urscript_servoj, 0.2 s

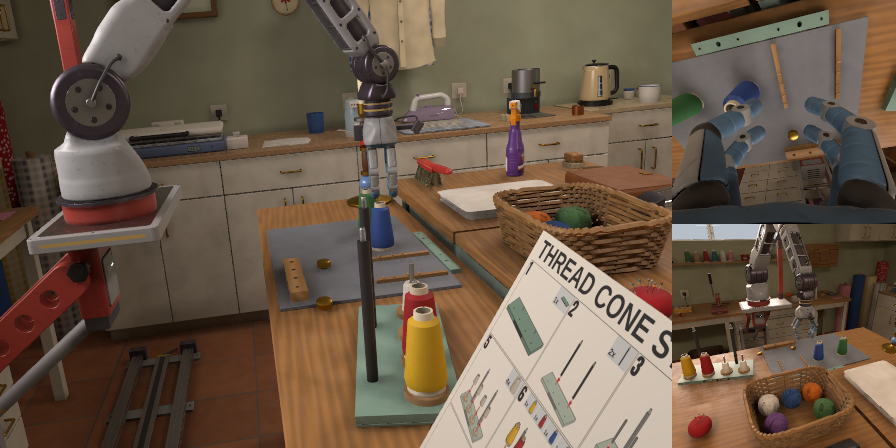R joints -13 38 108 -1 33 112, 740 119 169, 1 -1 -100, -15 -99 1, 47, tips 19 -32 147, 18 31 147, -18 32 146, -18 -32 147. Torso joints 523. Base. Camera 500 -1141 458, 10 96 -27, 99 -13 -8
servoj([-0.2280, 0.6710, 1.8831, -0.0169, 0.5825, 1.9599])
rq_move(159)
set_thumb([0.019, -0.032, 0.147])
set_index([0.018, 0.031, 0.147])
set_middle([-0.018, 0.032, 0.146])
set_ring([-0.018, -0.032, 0.147])
set_torso([0.523])
set_base([0.000, 0.000, 0.0000])

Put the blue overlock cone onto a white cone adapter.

servoj([-0.3271, 0.7225, 1.8126, -0.0083, 0.5990, 2.0508])
rq_move(158)
set_thumb([0.019, -0.033, 0.147])
set_ring([-0.018, -0.031, 0.147])
set_base([0.000, 0.000, 0.0001])
